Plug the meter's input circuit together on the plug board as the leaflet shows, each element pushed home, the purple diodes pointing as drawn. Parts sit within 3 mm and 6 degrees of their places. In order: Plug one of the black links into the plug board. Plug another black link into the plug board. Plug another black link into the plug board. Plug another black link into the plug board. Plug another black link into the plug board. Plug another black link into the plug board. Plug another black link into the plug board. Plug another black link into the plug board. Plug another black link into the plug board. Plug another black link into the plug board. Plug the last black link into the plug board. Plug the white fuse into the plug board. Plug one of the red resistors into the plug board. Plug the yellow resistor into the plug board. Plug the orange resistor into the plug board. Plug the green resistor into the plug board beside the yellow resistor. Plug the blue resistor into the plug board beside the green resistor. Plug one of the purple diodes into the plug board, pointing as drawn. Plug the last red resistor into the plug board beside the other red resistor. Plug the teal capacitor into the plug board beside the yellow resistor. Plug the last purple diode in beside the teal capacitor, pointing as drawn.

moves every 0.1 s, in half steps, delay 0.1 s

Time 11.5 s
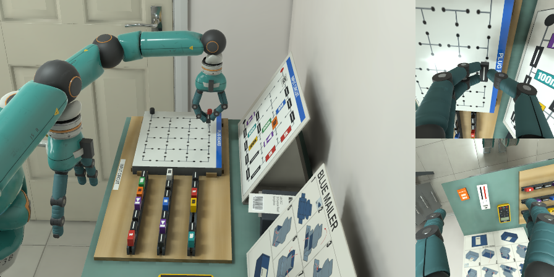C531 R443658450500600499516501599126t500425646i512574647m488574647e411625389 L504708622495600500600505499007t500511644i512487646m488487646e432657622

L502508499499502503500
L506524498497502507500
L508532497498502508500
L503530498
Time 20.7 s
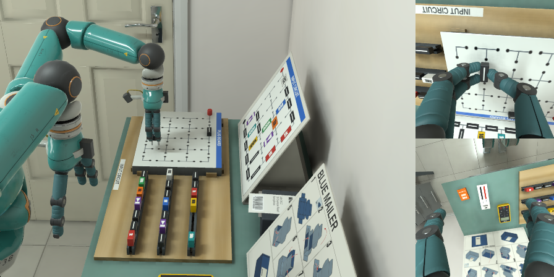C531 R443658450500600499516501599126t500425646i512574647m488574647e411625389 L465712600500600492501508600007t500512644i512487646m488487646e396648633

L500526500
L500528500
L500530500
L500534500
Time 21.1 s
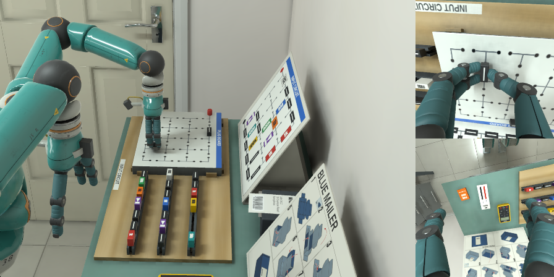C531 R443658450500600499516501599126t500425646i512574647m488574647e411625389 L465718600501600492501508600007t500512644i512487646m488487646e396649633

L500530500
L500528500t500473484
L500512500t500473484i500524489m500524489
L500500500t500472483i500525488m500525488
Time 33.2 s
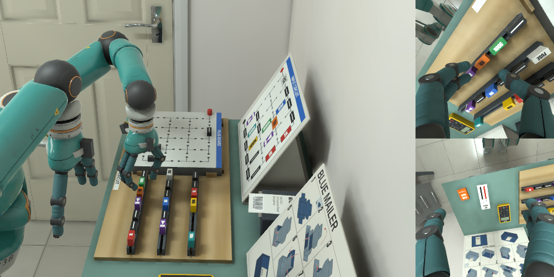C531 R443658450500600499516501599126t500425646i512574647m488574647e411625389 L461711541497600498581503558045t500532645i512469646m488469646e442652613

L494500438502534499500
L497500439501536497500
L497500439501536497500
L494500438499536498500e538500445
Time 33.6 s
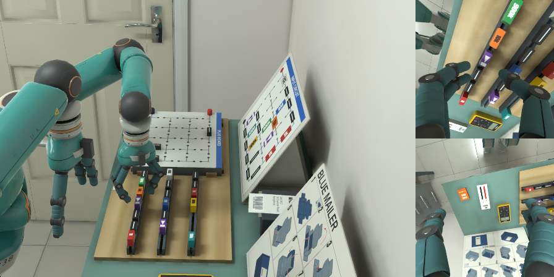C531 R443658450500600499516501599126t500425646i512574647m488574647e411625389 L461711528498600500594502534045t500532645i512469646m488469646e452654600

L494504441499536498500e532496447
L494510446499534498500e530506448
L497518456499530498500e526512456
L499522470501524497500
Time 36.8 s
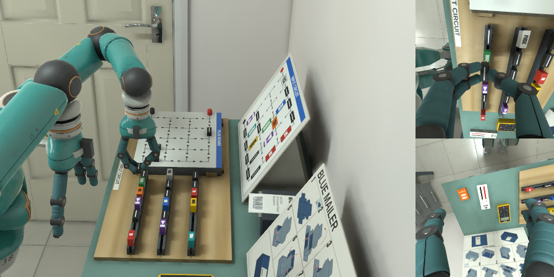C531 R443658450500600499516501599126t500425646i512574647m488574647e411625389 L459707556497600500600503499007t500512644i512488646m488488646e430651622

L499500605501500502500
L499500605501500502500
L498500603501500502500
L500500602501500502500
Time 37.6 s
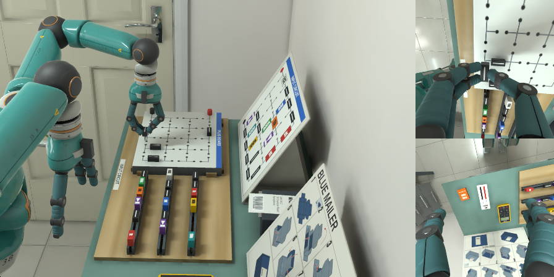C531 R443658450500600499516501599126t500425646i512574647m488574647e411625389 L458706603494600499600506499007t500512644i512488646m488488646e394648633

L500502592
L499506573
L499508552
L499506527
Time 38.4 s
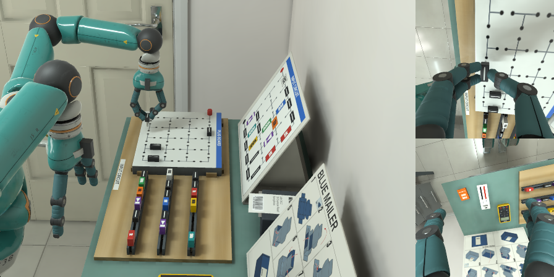C531 R443658450500600499516501599126t500425646i512574647m488574647e411625389 L458708623493600500600507499007t500512644i512488646m488488646e388647633

L500516500498502501500
L500532500
L502532499497502499500e504508502
L499526498
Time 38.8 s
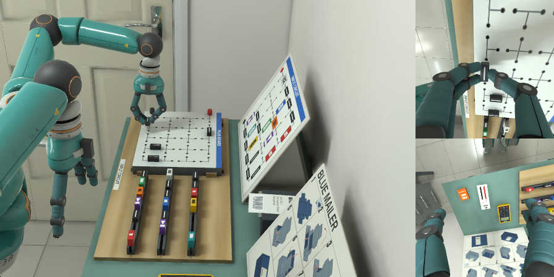C531 R443658450500600499516501599126t500425646i512574647m488574647e411625389 L458712623492600499600508498007t500512644i512488646m488488646e388647633

L499526498
L500528500
L500530500
L500534500
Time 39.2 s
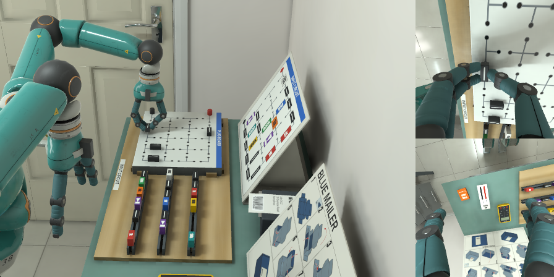C531 R443658450500600499516501599126t500425646i512574647m488574647e411625389 L458718623493600498600507498007t500512643i512487646m488488646e389647633

L500530500m500525487
L500528500t500471483i500525488m500525488
L500512500
L498498501499500503500
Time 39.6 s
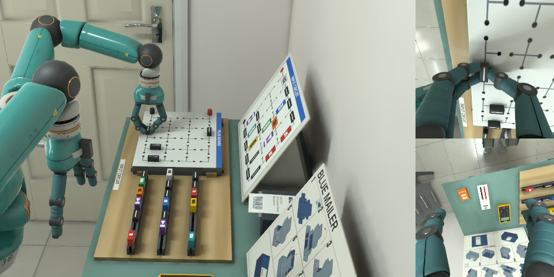C531 R443658450500600499516501599126t500425646i512574647m488574647e411625389 L458720623493600498600506498007t500512643i512487645m488488646e389647633

L500498500
hold
hold
hold
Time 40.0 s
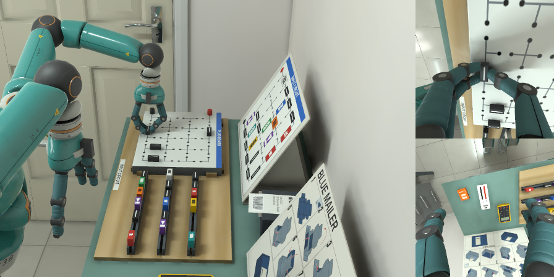C531 R443658450500600499516501599126t500425646i512574647m488574647e411625389 L458719623492600498600508498008t500512644i512487646m488487646e389647633

Lt500478488i500519491m500519491
L500502500t500492497i500507498m500507498
L500500500t500501500i500499500m500499500
L500494500t500502500i500498500m500498500
L500474500t500503500i500497500m500497500
L499454498t500503500i500496500m500496500
L499462484t500513501i500488500m500487500
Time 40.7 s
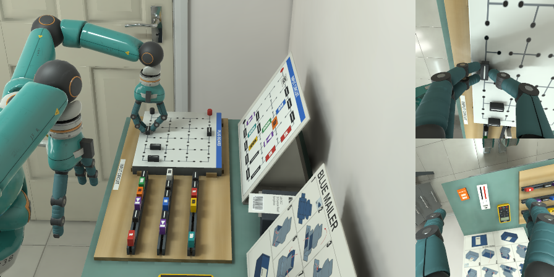C531 R443658450500600499516501599126t500425646i512574647m488574647e411625389 L458717623492600498600508498013t500515644i512485646m488485646e389647633

L501480466t500515501i500486500m500485500e502506503
L501494441502500499500
L502500418501500497500t500507500
L502502404i500497500
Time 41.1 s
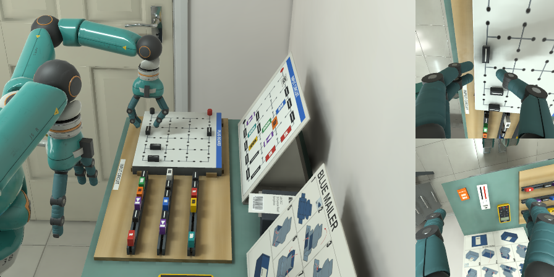C531 R443658450500600499516501599126t500425646i512574647m488574647e411625389 L458711613493600499600507498042t500530645i512471646m488470647e390647633

L502500397499500498500
L501500395
L501500395499500498500
L501500395
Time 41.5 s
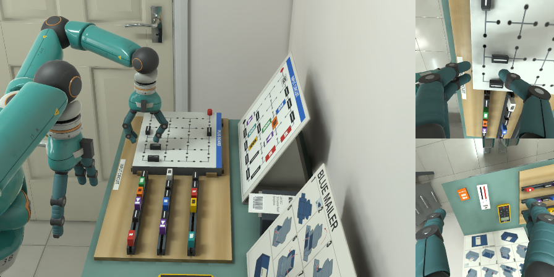C531 R443658450500600499516501599126t500425646i512574647m488574647e411625389 L458711593495600499600505498045t500532645i512469646m488469647e398648632

L502500397499498498500
L501500395
L501500395499500498500
L503500394e596508456
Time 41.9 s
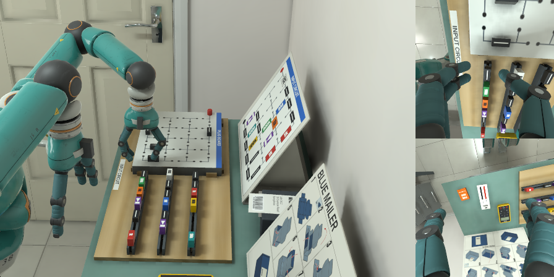C531 R443658450500600499516501599126t500425646i512574647m488574647e411625389 L458711570496600499600504499046t500532645i512469646m488469647e415650629

L501500395501500497500
L502500397
L501502395499500498500
L502504400
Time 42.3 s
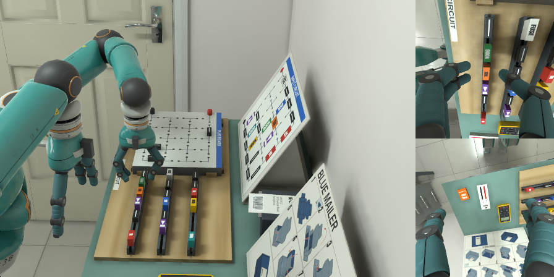C531 R443658450500600499516501599126t500425646i512574647m488574647e411625389 L459711544498600500600502498046t500532645i512469646m488469647e441653613

L502510407499500498500
L502518426
L500522447499498498500e533502456
L501514473e516500477
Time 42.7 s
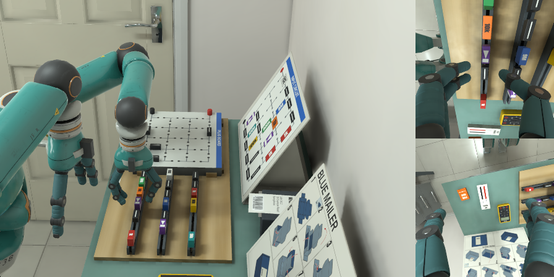C531 R443658450500600499516501599126t500425646i512574647m488574647e411625389 L459714525499600501600501499046t500532645i512469646m488469647e454655598

L500504493499500498500
hold
hold
L499516503t500497500i500504500m500504500
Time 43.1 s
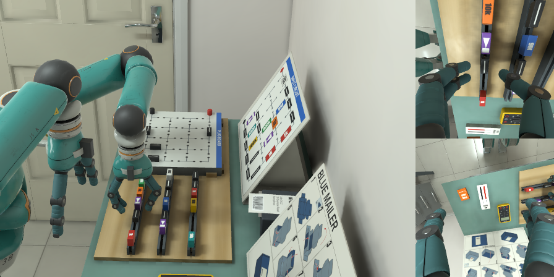C531 R443658450500600499516501599126t500425646i512574647m488574647e411625389 L459715523500600500600500499046t500532645i512469646m488469647e455655598

L499530503t500489500i500511500m500512500
L498528501t500489500i500511500m500512500
L500518500t500489500i500511500m500512500
L500510500t500489500i500511500m500512500
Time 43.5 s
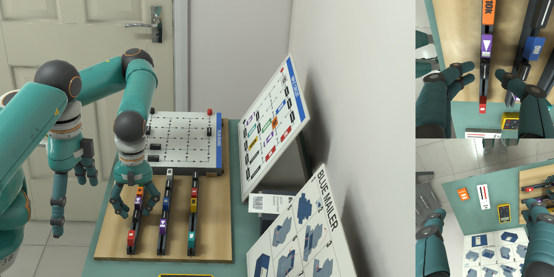C531 R443658450500600499516501599126t500425646i512574647m488574647e411625389 L459721523500600500600500499026t500522645i512479646m488479647e455658598

Lt500497499i500502499m500503499
Lt500486495i500511496m500511496
L500496500t500496500i500504500m500504500
L500486500t500489496i500509498m500510497
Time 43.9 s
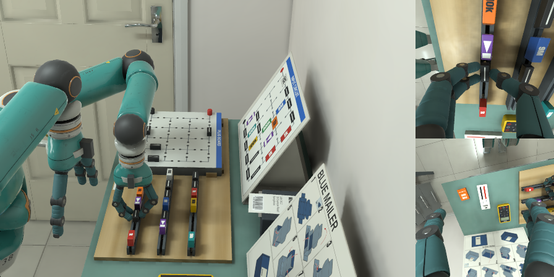C531 R443658450500600499516501599126t500425646i512574647m488574647e411625389 L459721523500600500600500499010t500514644i512486645m488487646e455658598

L502472499t500478489i500518493m500519492
L500454500t500470481i500524487m500525486
L501440504t500473484i500522489m500523488
L501446516499500503500i500522489m500524488
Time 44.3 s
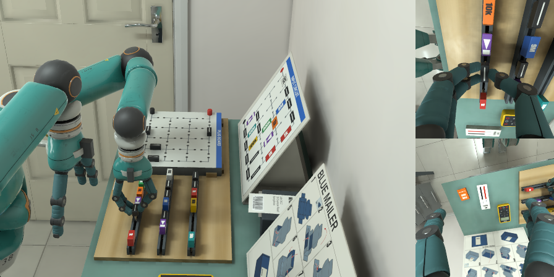C531 R443658450500600499516501599126t500425646i512574647m488574647e411625389 L459715523500600500600500499008t500513644i512487646m488488646e454655598

L504462534
L509482559
L514494580501500502500
L514500595
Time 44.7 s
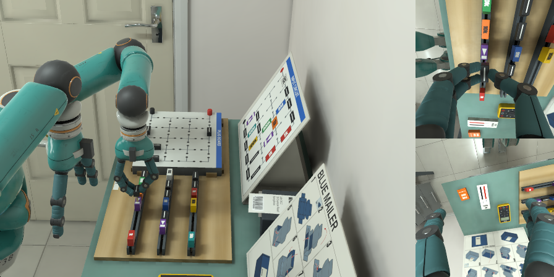C531 R443658450500600499516501599126t500425646i512574647m488574647e411625389 L460707531499600499600501499007t500512644i512488646m488488646e449652605

L514502602501500502500
L513500605
L513500605501500502500
L516500605
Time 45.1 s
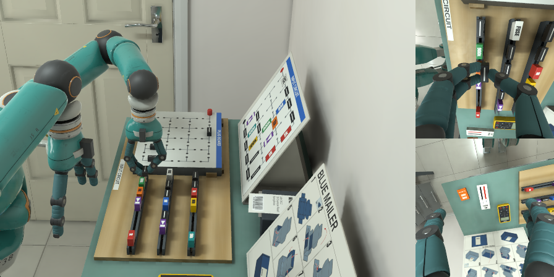C531 R443658450500600499516501599126t500425646i512574647m488574647e411625389 L463706553497600499600503499007t500512644i512488646m488488646e432652620

L516500605501500502500
L515500604
L515500604501500502500
L515500604
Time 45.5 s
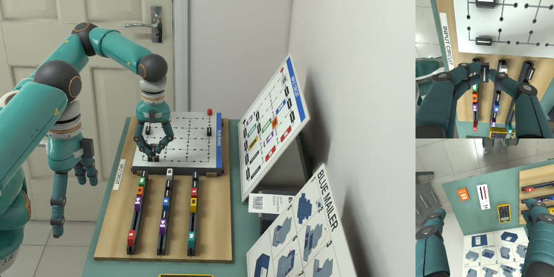C531 R443658450500600499516501599126t500425646i512574647m488574647e411625389 L467707579496600499600504499007t500512644i512488646m488488646e412650630

L515500604501500502500
L515500604e467502508
L515500606503502501500
L516500601503502501500
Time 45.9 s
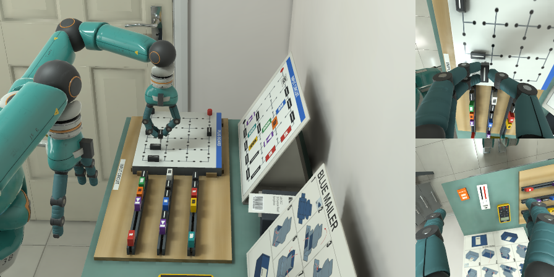C531 R443658450500600499516501599126t500425646i512574647m488574647e411625389 L470707599494600499600506499007t500512644i512488646m488488646e405649631

L512504591501500502500
L509508574501500502500
L507508553
L505504525
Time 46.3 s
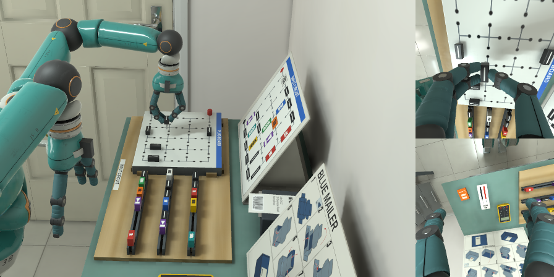C531 R443658450500600499516501599126t500425646i512574647m488574647e411626389 L473708621493600499600507498007t500512644i512488646m488488646e403649632

hold
L500500500
hold
L500502500
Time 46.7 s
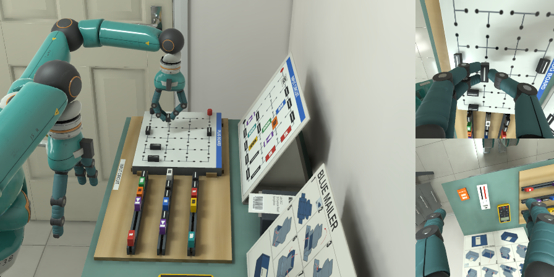C531 R443658450500600499516501599126t500425646i512574647m488574647e411626389 L473708623493600500600507498007t500512644i512488646m488488646e403649632

L500518500502502503500
L500534500504504502500
L502532499503504501500
L499526498
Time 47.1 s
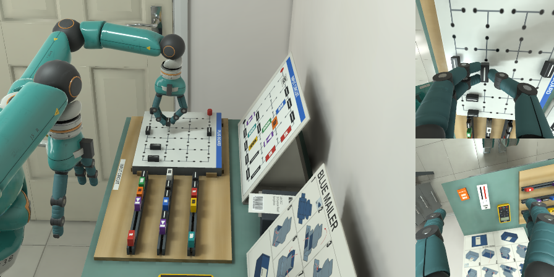C531 R443658450500600499516501599126t500425646i512574647m488574647e411626389 L473713623492600502600508496007t500512644i512488646m488488646e404650632

L499526498
L500528500
L500530500
L500534500t500474485i500523488
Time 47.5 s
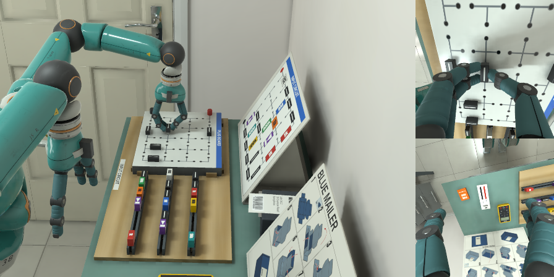C531 R443658450500600499516501599126t500425646i512574647m488574647e411625389 L473718623492600502600508496007t500512644i512487646m488488646e404650632

L500532500
L500528500t500472484m500525488
L498512501t500471483i500525488m500526487
L498500501
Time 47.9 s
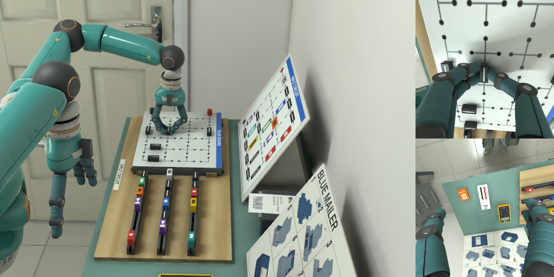C531 R443658450500600499516501599126t500425646i512574647m488574647e411625389 L473720623493600502600507496007t500512643i512487645m488488646e404650632

L498498501t500471482
hold
hold
hold
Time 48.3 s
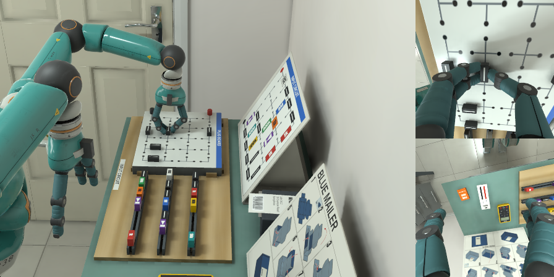C531 R443658450500600499516501599126t500425646i512574647m488574647e411626389 L473720623492600502600508496007t500512643i512487646m488488646e404650632

L500500500t500477488i500519492m500520491
L500502500t500492497i500507498m500507498
L500500500t500501500i500499500m500499500
L500494500t500502500i500498500m500498500
L500474500t500503500i500497500m500497500
L499454498t500503500i500496500m500496500
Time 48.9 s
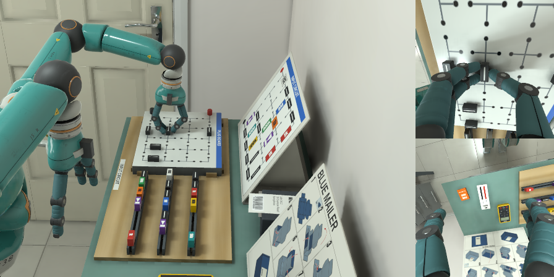C531 R443658450500600499516501599126t500425646i512574647m488574647e411626389 L473719623492600502600508496013t500515644i512485646m488486647e404650632

L500460486t500513501i500488500m500487500
L501478470t500515501i500486500m500485500
L505492448499500498500
L506498428498498497500
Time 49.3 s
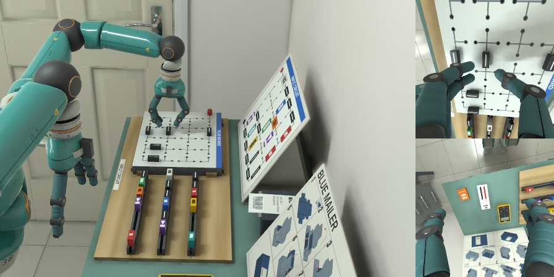C531 R443658450500600499516501599126t500425646i512574647m488574647e411625389 L473711618492600502600508496037t500528645i512473646m488473647e404649632

L505500415t500503500
L504500410499500498500
L506500409499500498500i500499500
L506500406498498497500
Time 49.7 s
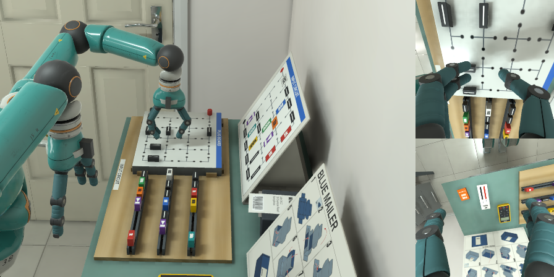C531 R443658450500600499516501599126t500425646i512574647m488574647e411625389 L475711597495600501600505497045t500532645i512470646m488469647e411651630

L506500406498498497500
L504500407e550502481
L506500409499500498500e555498474
L506500409499500496500e555506474
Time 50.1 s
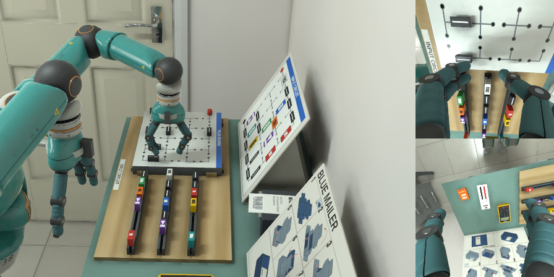C531 R443658450500600499516501599126t500425646i512574647m488574647e411625389 L476711576497600501600503498045t500532645i512469646m488469647e423652626

L503508413498498497500e556512472
L504512417e555508467
L504518434499500498500
L504522453499500498500
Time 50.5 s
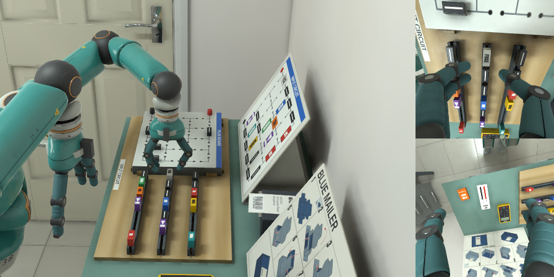C531 R443658450500600499516501599126t500425646i512574647m488574647e411626389 L477714558499600501600501499045t500532645i512469646m488469647e434654619

L502514474
L500504493499500498500
hold
hold
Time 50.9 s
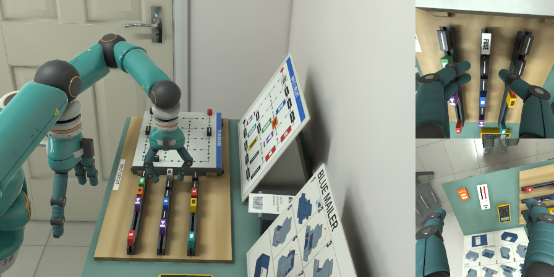C531 R443658450500600499516501599126t500425646i512574647m488574647e411625389 L477715555500600500600500499045t500532645i512469646m488469647e436655618

L500516500t500496500i500504500m500504500
L500530500t500489500i500511500m500512500
L500528500t500488500i500511500m500512500
L500518500t500488500i500511500m500512500
